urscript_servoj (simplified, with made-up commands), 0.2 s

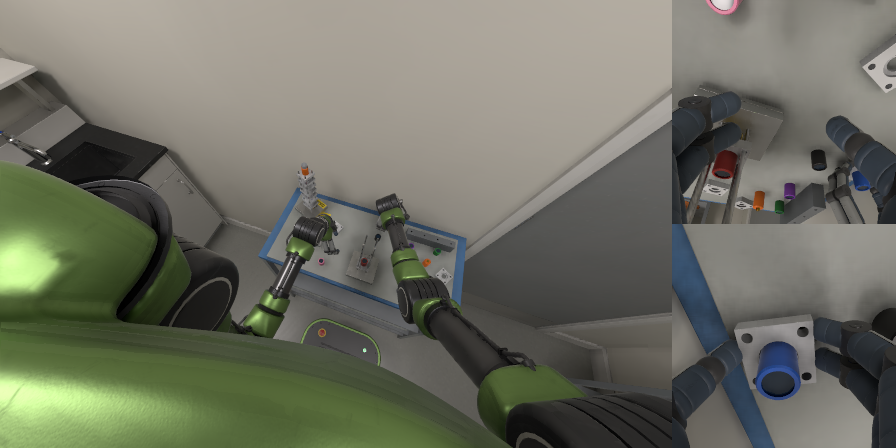R joints -24 27 55 -27 -50 -136, 639 -8 35, 0 0 -100, -99 14 0, 46, tips 0 -36 145, 12 26 146, -12 27 146. L joints -4 -17 119 0 -59 -153, 440 155 114, 8 -30 -95, 96 28 0, 58, tips 0 38 145, 12 -37 147, -12 -37 146. Torso joints 771. Base. Camera 96 24 910, 46 17 -87, 34 -94 0
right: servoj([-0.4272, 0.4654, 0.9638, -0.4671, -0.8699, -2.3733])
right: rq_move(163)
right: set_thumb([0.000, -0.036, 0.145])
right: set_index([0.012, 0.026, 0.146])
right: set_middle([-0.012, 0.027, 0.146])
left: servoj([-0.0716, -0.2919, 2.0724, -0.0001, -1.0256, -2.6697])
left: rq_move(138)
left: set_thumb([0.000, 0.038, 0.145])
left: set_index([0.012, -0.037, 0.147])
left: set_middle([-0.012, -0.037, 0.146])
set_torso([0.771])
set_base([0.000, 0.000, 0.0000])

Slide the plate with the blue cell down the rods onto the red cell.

right: servoj([-0.4336, 0.3595, 1.2634, -0.3998, -1.0327, -2.4916])
right: rq_move(193)
right: set_thumb([0.000, -0.028, 0.144])
right: set_index([0.012, 0.018, 0.144])
right: set_middle([-0.012, 0.020, 0.145])
left: servoj([-0.0720, -0.2936, 2.0740, -0.0005, -1.0250, -2.6692])
left: set_thumb([0.000, 0.037, 0.145])
set_base([0.000, 0.000, -0.0002])
